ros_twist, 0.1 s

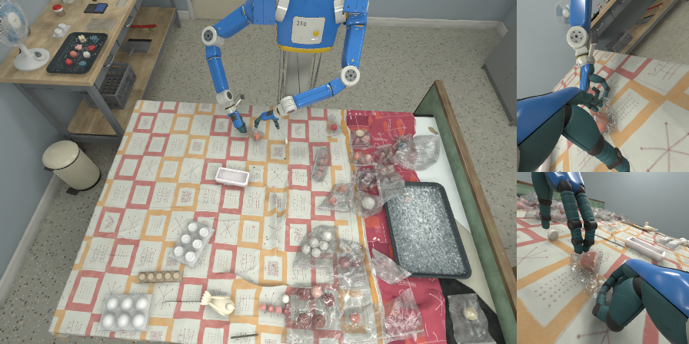R 437 -306 755, -8 43 -90, 98 19 0, 0, tips 18 38 106, 19 51 108, 7 45 63. L 458 -179 826, 0 1 -100, 9 100 1, 96, tips 15 12 123, 21 -106 124, 4 -106 126. Base. Camera 1497 -142 2072, -51 -4 -86, -7 100 -1

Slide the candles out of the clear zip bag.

right_twist: {linear: {x: 0.000, y: 0.000, z: 0.000}, angular: {x: 0.00, y: 0.00, z: 0.00}}
right_gripper: {position: 0.000}
right_thumb: {thumb_x: 0.000, thumb_y: 0.000, thumb_z: 0.000}
right_index: {index_x: 0.000, index_y: 0.000, index_z: 0.000}
right_middle: {middle_x: 0.000, middle_y: 0.000, middle_z: 0.000}
left_twist: {linear: {x: 0.042, y: -0.064, z: 0.070}, angular: {x: -0.02, y: 0.01, z: 0.35}}
left_gripper: {position: 0.096}
left_thumb: {thumb_x: 0.000, thumb_y: 0.000, thumb_z: 0.000}
left_index: {index_x: 0.000, index_y: 0.000, index_z: 0.000}
left_middle: {middle_x: 0.000, middle_y: 0.000, middle_z: 0.000}
cmd_vel: {linear: {x: 0.000, y: 0.000}, angular: {z: 0.00}}
